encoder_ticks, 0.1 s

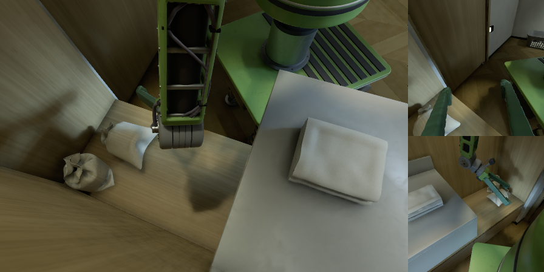R joints -34 81 79 -42 66 -20, 541 81 289, -6 -78 -62, -100 5 3, 140. Torso joints 50. Camera 561 512 861, -9 -37 -92, -92 39 -7
1661,2965,2943,1565,2795,1819,140,50

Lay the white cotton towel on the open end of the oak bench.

1673,2952,2906,1659,2847,1815,140,50
